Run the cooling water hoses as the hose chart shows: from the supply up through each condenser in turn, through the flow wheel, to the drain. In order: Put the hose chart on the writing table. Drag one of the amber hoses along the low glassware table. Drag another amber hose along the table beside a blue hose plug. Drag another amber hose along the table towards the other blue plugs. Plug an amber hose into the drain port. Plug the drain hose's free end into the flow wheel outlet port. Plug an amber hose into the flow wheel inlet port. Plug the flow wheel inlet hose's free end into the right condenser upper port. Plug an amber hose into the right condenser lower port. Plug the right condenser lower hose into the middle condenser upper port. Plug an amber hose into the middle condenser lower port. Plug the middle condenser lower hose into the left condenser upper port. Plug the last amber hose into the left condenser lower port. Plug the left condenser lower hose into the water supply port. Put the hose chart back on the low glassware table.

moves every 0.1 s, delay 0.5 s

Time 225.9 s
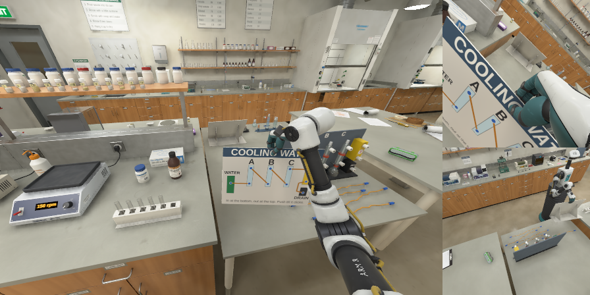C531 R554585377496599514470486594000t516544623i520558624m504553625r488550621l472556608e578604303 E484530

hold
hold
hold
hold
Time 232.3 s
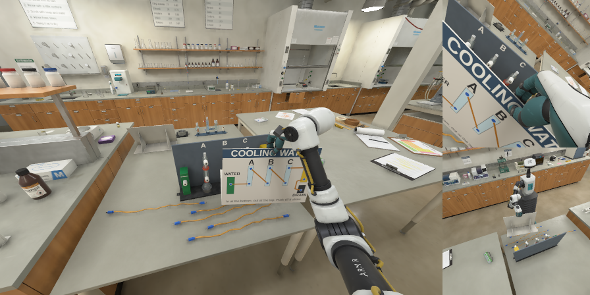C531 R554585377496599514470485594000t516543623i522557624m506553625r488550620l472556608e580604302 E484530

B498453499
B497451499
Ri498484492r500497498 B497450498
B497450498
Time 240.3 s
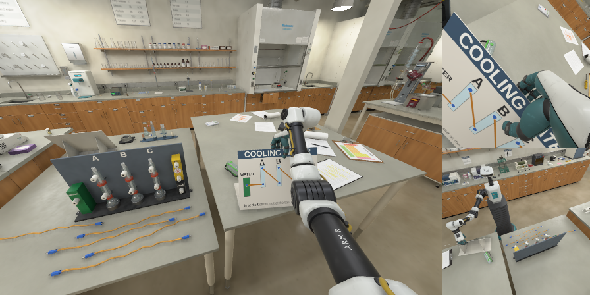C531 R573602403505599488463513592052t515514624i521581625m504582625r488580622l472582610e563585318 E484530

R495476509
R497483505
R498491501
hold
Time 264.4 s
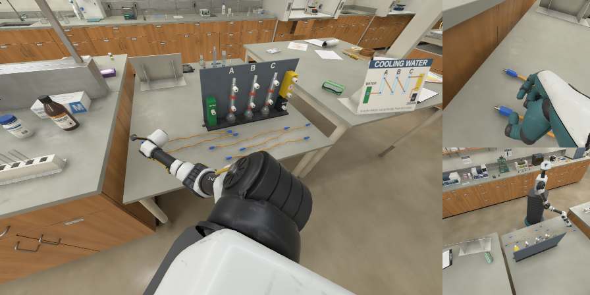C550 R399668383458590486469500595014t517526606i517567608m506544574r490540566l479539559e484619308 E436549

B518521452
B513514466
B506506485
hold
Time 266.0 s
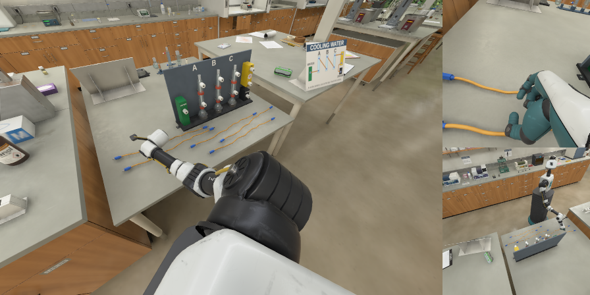C550 R400668383458590486469500595014t517526606i517567608m506544574r490540566l479539559e485619309 E436549

R548508517498492500500
R550508516498492500500
R551505515499492501500
R552502514499491502500
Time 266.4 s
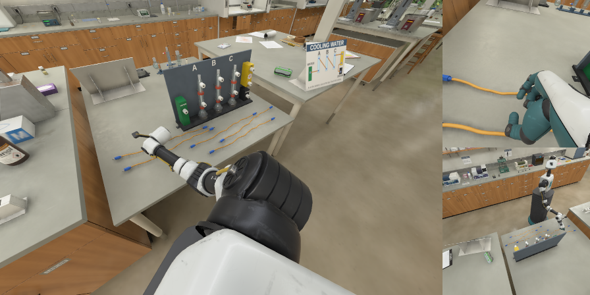C550 R406665386459590485466501594014t517526606i517567608m506544574r490540566l479539559e493620313 E436549

R553498513500491502500
R552493513500492502500
R549489512500492502500
R545487511500493502500
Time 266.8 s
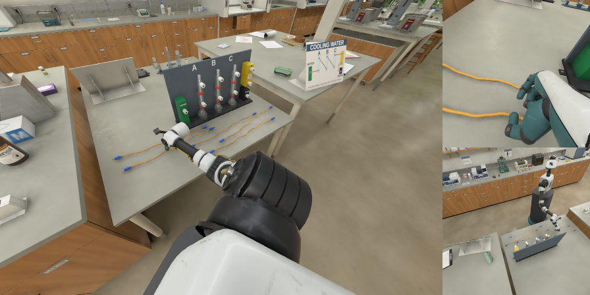C550 R426669392461589478456503590014t517526606i517567608m506544574r490540566l479539559e511618321 E436549

R539488508500494502500
R525497504500496502500
R513505500500497501500
R504506498
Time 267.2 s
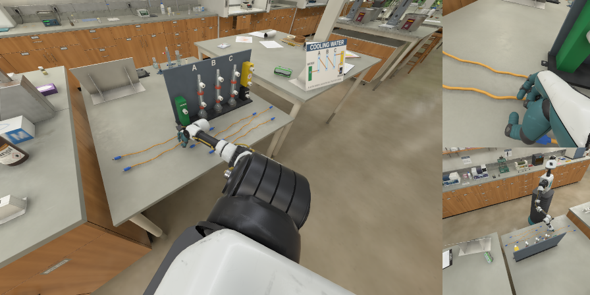C550 R447669398462588473446502584014t517526606i517567608m506544574r490540566l479539559e531609329 E436549

hold
R500499498
hold
hold
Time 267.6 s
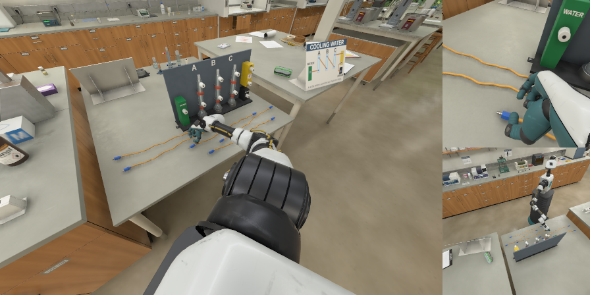C550 R461667401461587471439500579014t517526606i517567608m506544574r490540566l479539559e538601333 E436549

R498506497
R495515496
R494521495
R494522495
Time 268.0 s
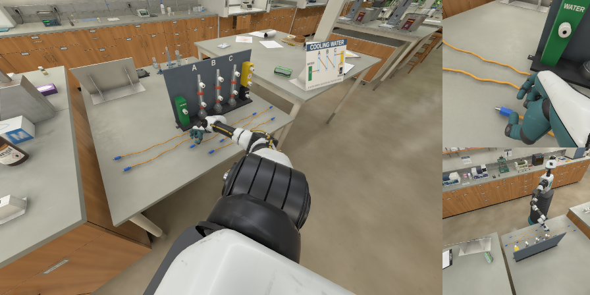C550 R462668401462587470438500579014t517526606i517567608m506544574r490540566l479539559e539601333 E436549

R495518496
R497512496
R499504497
R500500498
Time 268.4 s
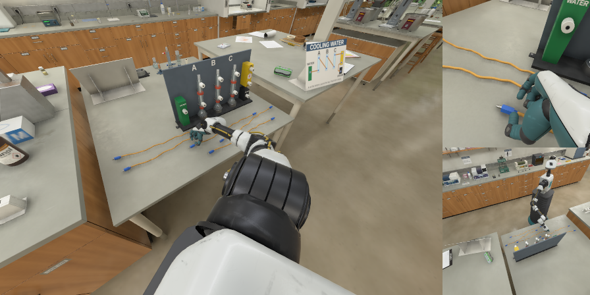C550 R460673401462587470439500579014t517526606i517567608m506544574r490540566l479539559e534605331 E436549

hold
hold
Rt500504500i500495500
hold
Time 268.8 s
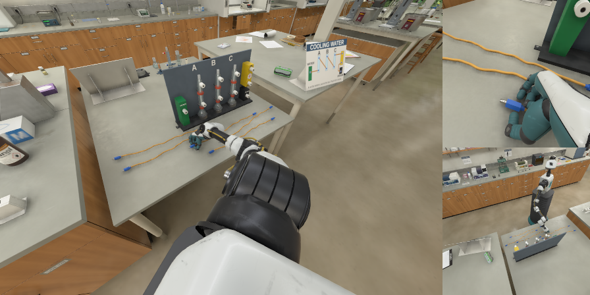C550 R459680400462587470438500579014t517526606i517567608m506544574r490540566l479539559e530608330 E436549

hold
Rt500503500i501495500
hold
Rt500498500i501495500
Rt500499500i500499500
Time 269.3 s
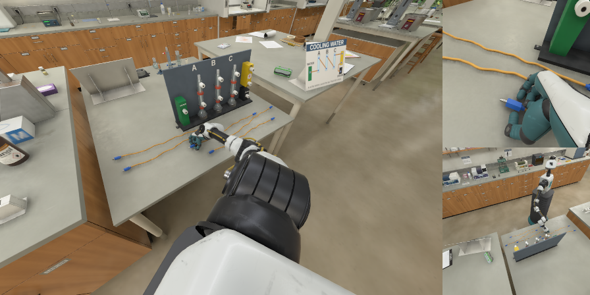C550 R459680400462587470438500579012t517528606i517565608m506544574r490540566l479539559e529608330 E436549

Rt500507497i501492496m500500499r500500499l500500499
Rt501516493i502486491m500500497r500500497l500500497
Rt502521489i504481488
R500496498t502521489m500500497r500500497
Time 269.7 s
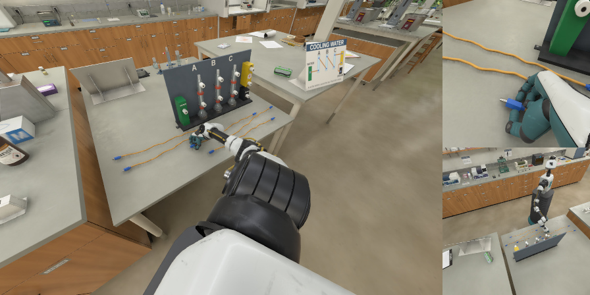C550 R459680400462587470439500579006t518531606i518560608m506544574r490540566l479539559e529608330 E436549

R500492498i498484490m500500497r500500497l501501498
R500484499t503519490i502484491m500500497l501501498
R500477499t502515492i502487493m500500497r500500497l501501498
R500475498t502510495i502490496m500500497l500500498
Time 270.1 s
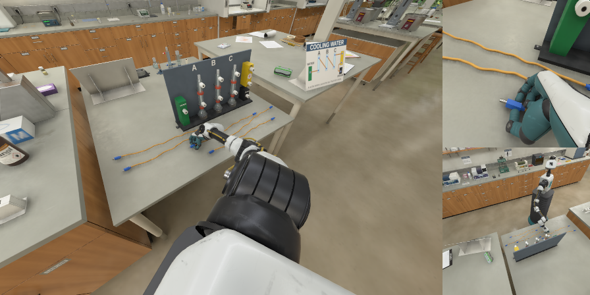C550 R459680400462587470439500579003t518532605i523557606m506544572r490540564l479540557e529608330 E436549

R500478498m500500497r500501497l500500498
R500484498m500500497l500500498
Ri500490495m500500497r500501498l500501498
hold
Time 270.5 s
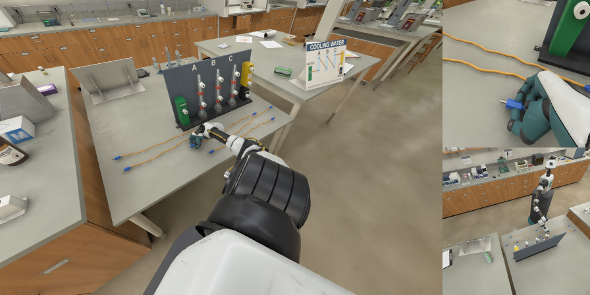C550 R459676400462587470439500579002t517533606i519557607m506544568r490540561l479540555e534606330 E436549

Rm500501498r500501499
hold
hold
R498499491r499501499
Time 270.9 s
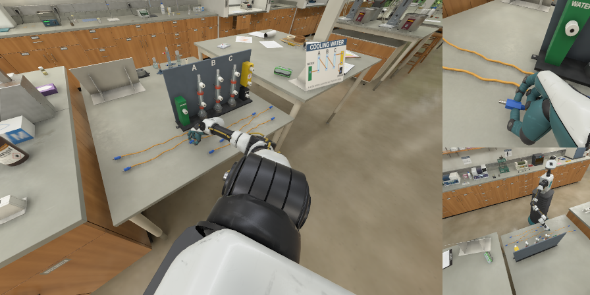C550 R459669399462587470439500579002t517533607i521558608m506544565r490541558l479541552e538603332 E436549

R495501483
R485503476500499501500
R472504474
R460504472500499501500
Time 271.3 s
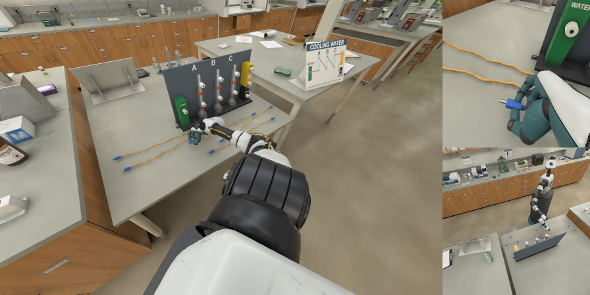C550 R459669399462587470439500579003t517533607i519558607m506545562r490542557l478541551e538603332 E436549

R454503473501500501500
R451502472
R451502471501501500500
R453502470501502499500
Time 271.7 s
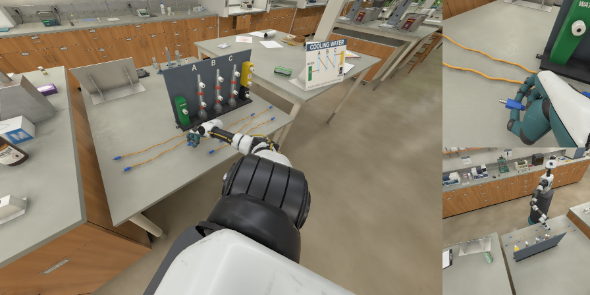C550 R454670392461587470438500578003t517533607i519558607m506545562r490542556l478541551e538608328 E436549

R455502469501503498500
R455502467501503498500
R456501466501503498500
R457500465501504498500
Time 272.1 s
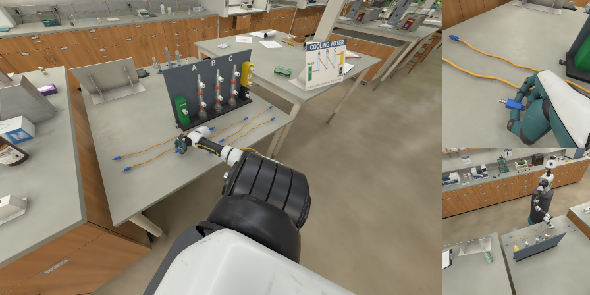C550 R433672380460587470438499578003t517533607i519558607m506545562r490542556l478541551e525619319 E436549

R460500466501504498500t500510494r500501499
R465503469501504498500t500511494i501489495
R473506475501503498500t501510494i501490495
R484510484
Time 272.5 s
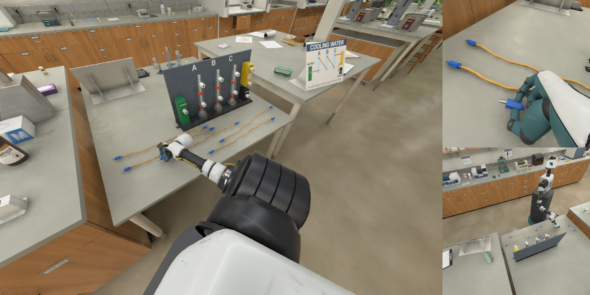C550 R417674368462588472441499581003t517533607i519558607m506545562r490542556l478541551e508627306 E436549

R493510492
R499507497
hold
hold
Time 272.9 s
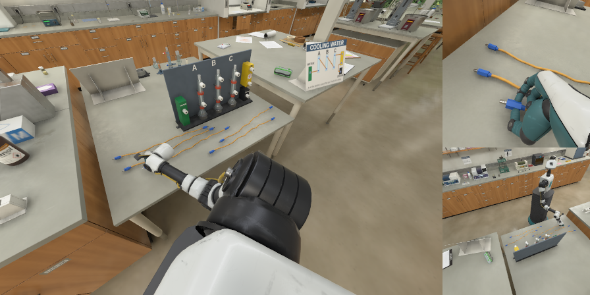C550 R400676355463590476446500584003t516533607i518558608m506545562r490543556l478542551e494629295 E436549

Rt501507496i502492496
Rt500503499i500497499
Rt500499500i500501500
Rt500497500i499503500
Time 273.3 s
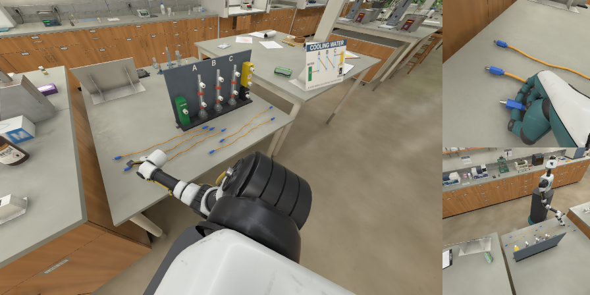C550 R398679353463590476446500584003t516533607i518558608m506545562r490543556l478542551e492628293 E436549

Rt500495500i499504500
Rt500491500i499509499m500499505r500498504l500499502
Rt501491500m500499506r500499504l500498505
Ri499505500m500501507r500498507l500499504
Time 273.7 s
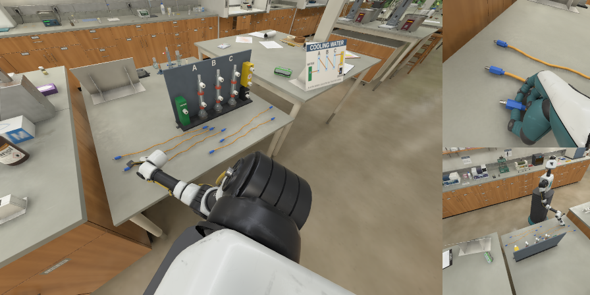C550 R398679353463590476446500584004t516533607i518558608m506545562r490543556l478542551e492628294 E436549

R500497499i500501500m500500506
R500491499t501502500m500500505r500500504l501499503
R500484499t500504500i500499500m500499504r500500502
R503479500501498500500r500500502l501499503
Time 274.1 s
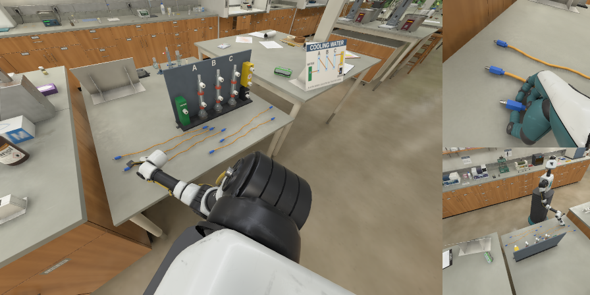C550 R398679353463590476446500584013t516526607i517565608m506544565r490542557l478541552e492628294 E436549

R505476502501497500500r500500502
R506478504500496500500m500500501r500500502
R505483504500496500500l500500501
R503490502500497500500
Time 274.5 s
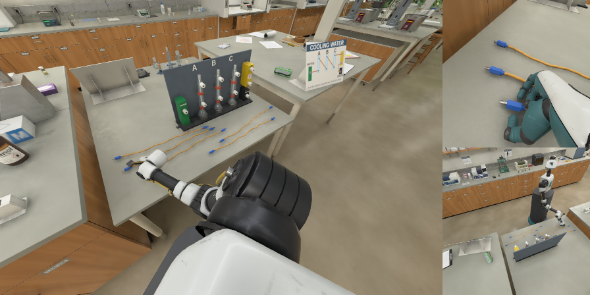C550 R398677353463590476446500584018t517523607i517568607m506544572r490541563l478539557e492629293 E436549

hold
hold
hold
B497495501
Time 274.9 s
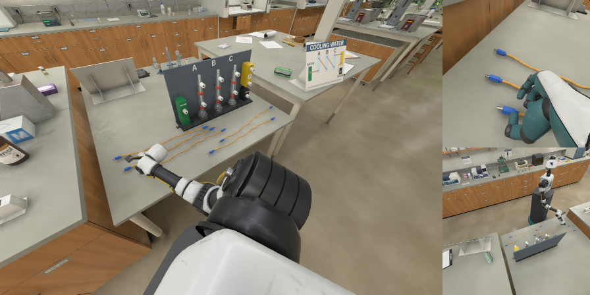C550 R400669354464590475442500582015t517526607i517568608m506544574r490541566l479539559e495628297 E436549

B493486501
B488478502
B485471503
B483468503
B483468503
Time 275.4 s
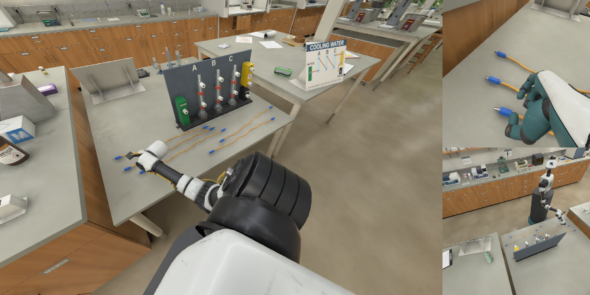C550 R400668355465590474441500581015t517526607i517568608m506544574r490541566l478539560e496628298 E436549

B485472503
B489479502
B494488501
hold
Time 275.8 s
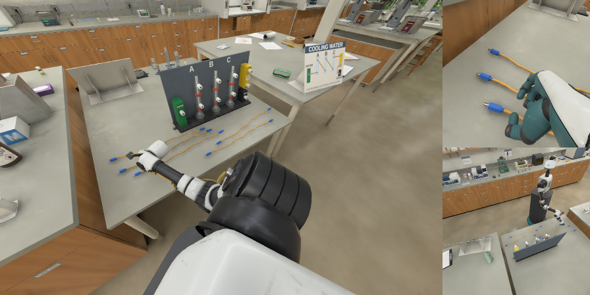C550 R401668355465590474441500581015t517526607i517568608m506544574r490541566l478539560e497628299 E436549

hold
hold
R501499500
hold
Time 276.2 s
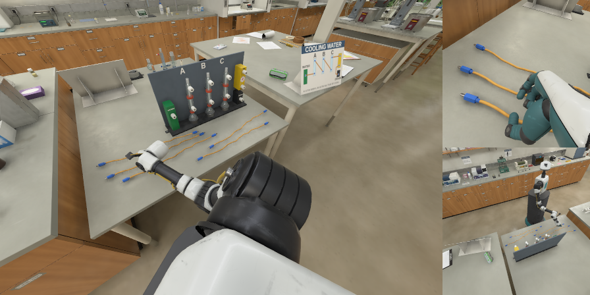C550 R399668354464590474441500581015t517526607i517568608m506544574r490541566l478539560e494628296 E436549

hold
hold
hold
hold
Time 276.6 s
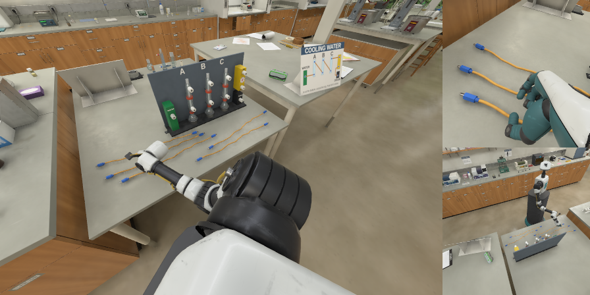C550 R400668354465590474441500581015t517526607i517568608m506544574r490541566l478539560e495628297 E436549

hold
B500500499
B496496490
B490490475
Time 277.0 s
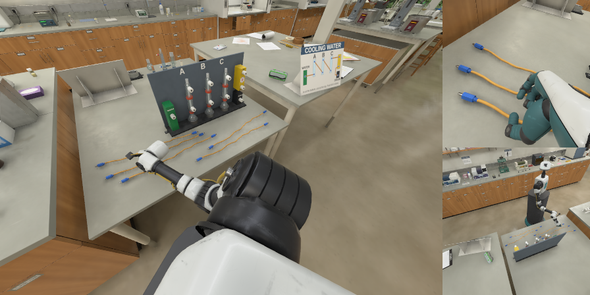C550 R400668354465590474441500581015t517526607i517568608m506544574r490541566l478539560e495628297 E436549

B485486463
B484485462
B488489473
hold
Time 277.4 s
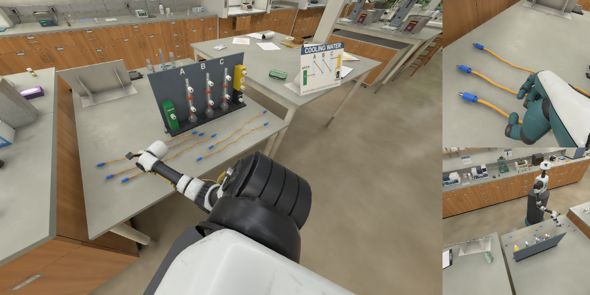C550 R400668355465590474441500581015t517526607i517568608m506544574r490541566l478539560e496628297 E436549

hold
hold
hold
hold
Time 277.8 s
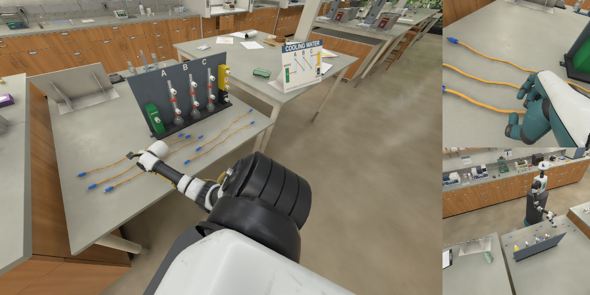C550 R400668354464590474441500581015t517526607i517568608m506544574r490541566l478539560e493628296 E436549

hold
hold
hold
hold
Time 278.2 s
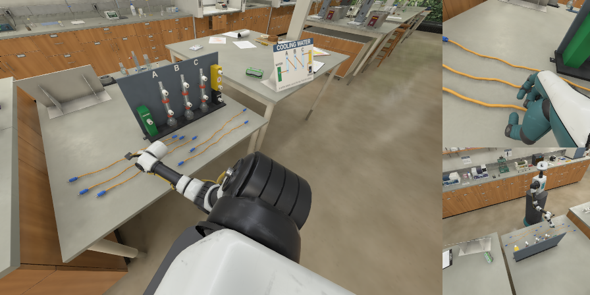C550 R400668354465590474441500581015t517526607i517568608m506544574r490541566l478539560e496628297 E436549

R503492501500499500500
R509487506500498500500
R519491513499495499500
R528500519499493499500
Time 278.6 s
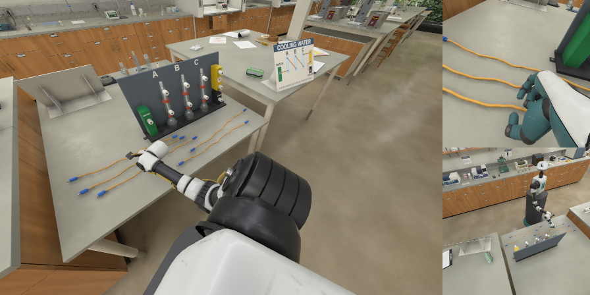C550 R400668354465590474441500581015t517526607i517568608m506544574r490541566l478539560e495628297 E436549

R535507523499492500500
R539510526499491500500
R543508528499492501500
R543504529499493501500
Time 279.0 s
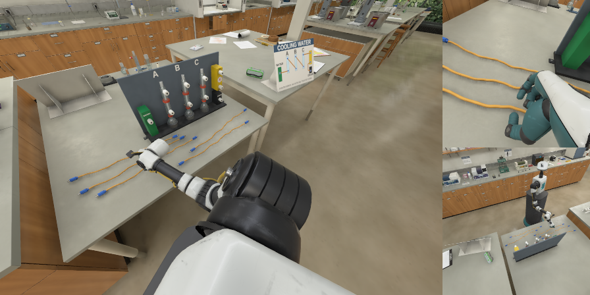C550 R403665356465590473439500580015t517526607i517568608m506544574r490541566l478539560e499628301 E436549

R544501528499494502500
R544498528499495502500
R545496526499496501500
R545493526499497501500
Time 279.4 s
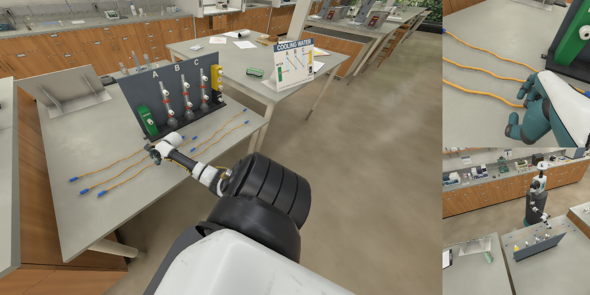C550 R420669368470590468429502571015t517526607i517568608m506544574r490541566l478539560e512623313 E436549

R544491525
R543489525499500501500
R539490522
R532492519500500501500
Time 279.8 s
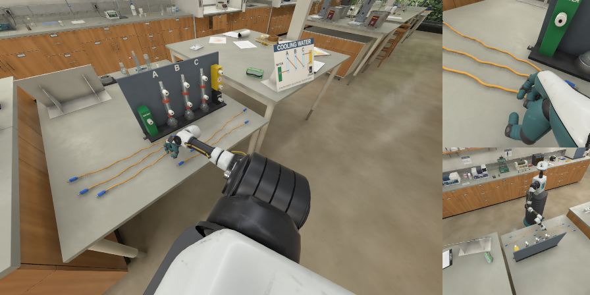C550 R435670378470589464425501566015t517526607i517568608m506544574r490541566l478539560e527614324 E436549

R522500511
R512506505500501501500
R505506500500501500500
hold
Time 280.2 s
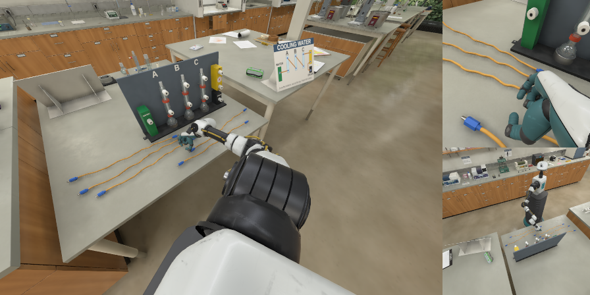C550 R455666391470588463423501564015t517526607i517568608m506544574r490541566l478539560e537602332 E436549

hold
hold
R498506497
R496515496
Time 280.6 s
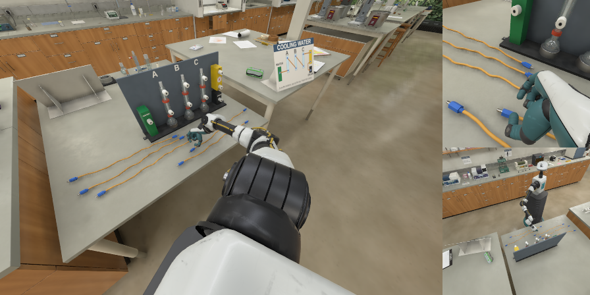C550 R462668394468587463424500565015t517526607i517568608m506544574r490541566l478539560e539600334 E436549

R495521495500501500500
R495522494
R496518494
R498512496
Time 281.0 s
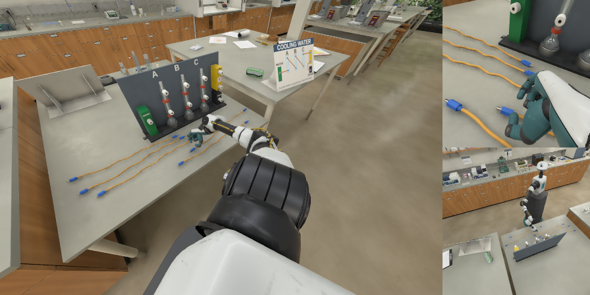C550 R462669394469588463424500565015t517526607i517568608m506544574r490541566l478539560e538601333 E436549

R499505498
hold
Rt500501500r500499500
hold
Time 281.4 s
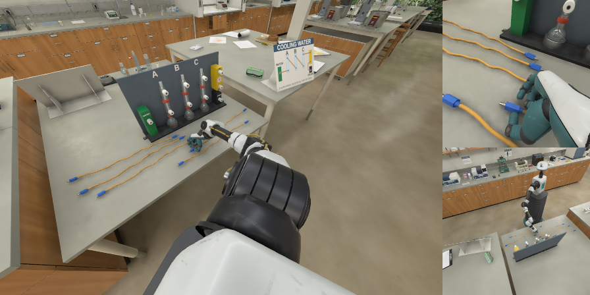C550 R460679392468587463424500566015t517526607i517568608m506544574r490541566l478539560e532607330 E436549

hold
Rt500505500i500495500
hold
hold
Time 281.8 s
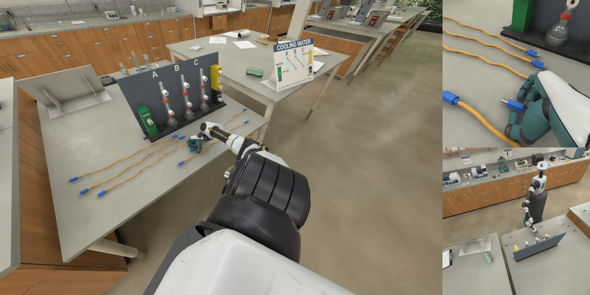C550 R460680393468588464424500565015t517526606i517568608m506544574r490540566l478539560e531607331 E436549

Ri501495500
Rt499497500
Ri500495500
Ri500495500
hold
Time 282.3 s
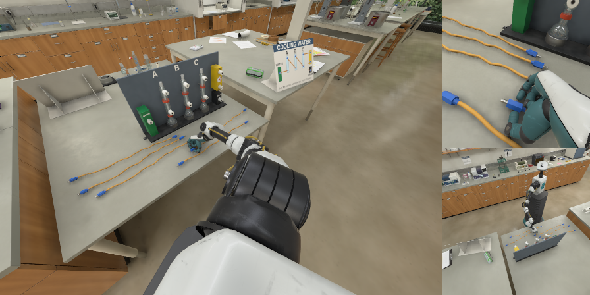C550 R459680393468588464424500566009t518529606i518564607m506544574r490540566l478539560e531607330 E436549

R501500497t500499501i500500501
Rt500508498i501494496m500500499r500501499l500500499
Rt501516494i503487491m500500497r500500497l501500497
Rt502522490i504481487
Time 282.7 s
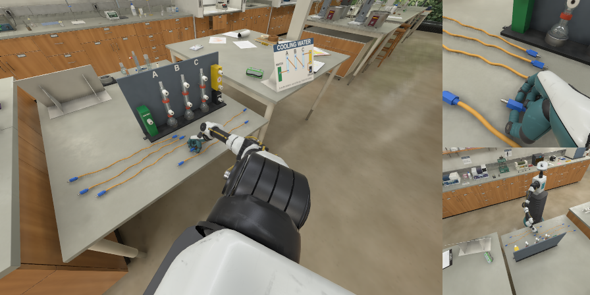C550 R459680392468588464424500566008t518528606i518559607m506544574r490540566l478539560e531607330 E436549

R500497498t502520490m500500497r500500497l501501497
R500492498t502520490i504482490m500500497r500500497l501501497
R499484499t502518490i503483490m500500497
R500477499t501514493i502486493m500500497r500500497l500500498
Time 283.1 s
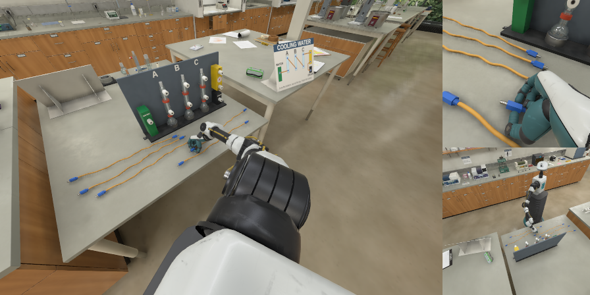C550 R460680392468588464424500566006t518530606i519557607m507544574r490540565l478539559e531607330 E436549

R500476499t501509495i502489495m500500497r500501497l500500498
R500478498i501490496m500500497l500500498
R500484498i501490495m500500497r500501497l500501498
Rm500500497
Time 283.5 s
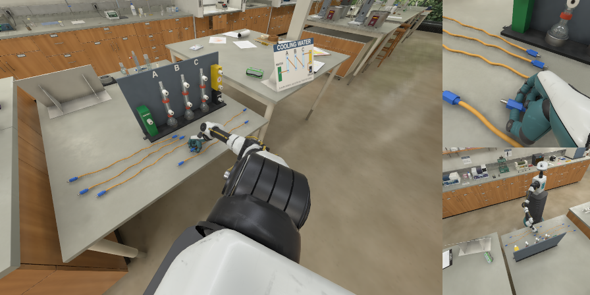C550 R460677392468588463425500566003t518533607i519557607m507544569r490540561l479540555e534606330 E436549

hold
Rm500501498r499501499l500501499
hold
hold
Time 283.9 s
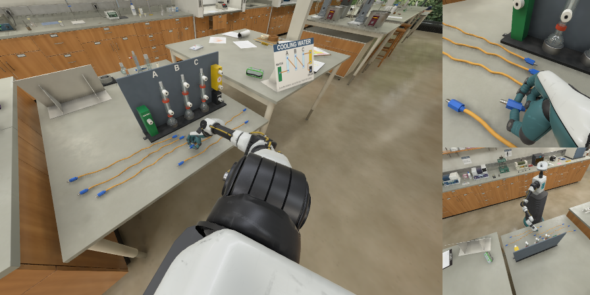C550 R460670392468588464425500566003t518532607i518557608m507544566r490541558l479540553e539602332 E436549

Rr500502499
hold
B501502502
B507510510
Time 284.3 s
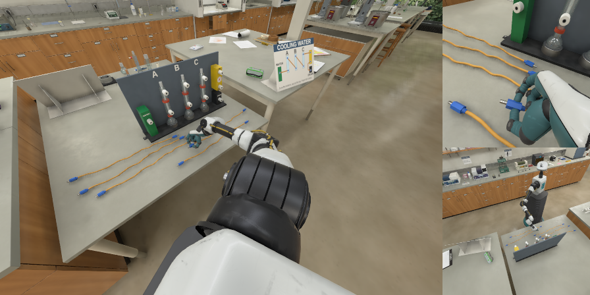C550 R460669392468588464425500566003t518532607i520557608m507545563r490542556l478541551e539602332 E436549

B515523521
R495497497 B522534530
B524537533
B521531529
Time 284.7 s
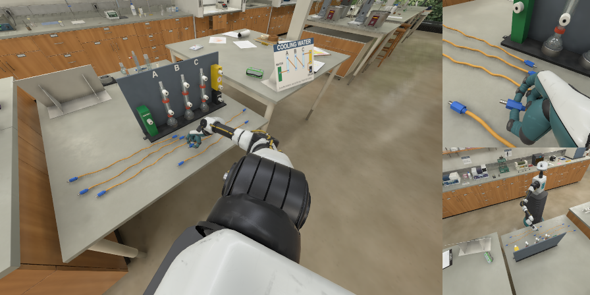C550 R460669392468588463425500566003t518532607i520557608m507545563r490543556l478542551e539602332 E436549

B513519517
hold
hold
hold
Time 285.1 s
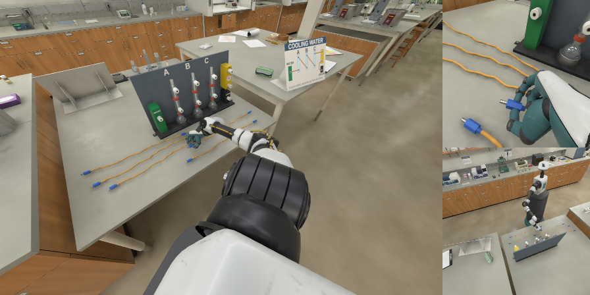C550 R458669391468587463424500566003t518532607i520557608m507545563r490543556l478541551e534602331 E436549

hold
hold
hold
hold
